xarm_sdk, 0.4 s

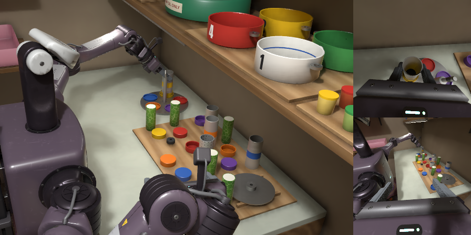R 255 -321 327, 21 91 -36, 98 -22 0, 110. L 660 601 102, 70 -12 -70, -17 -99 -1, 47. Base. Camera -40 -868 827, 40 77 -50, 90 -43 5
right.set_servo_cartesian([254.9, -320.6, 326.7, 179.5, -68.8, 77.7])
right.set_gripper_position(850)
left.set_servo_cartesian([660.2, 600.5, 101.7, -179.6, -45.2, -9.9])
left.set_gripper_position(360)
base.move(0.0, 0.0, 0.0)

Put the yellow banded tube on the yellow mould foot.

right.set_servo_cartesian([254.3, -320.1, 327.3, 179.5, -68.9, 77.7])
left.set_servo_cartesian([660.3, 600.7, 100.3, -179.9, -45.0, -9.8])
left.set_gripper_position(438)
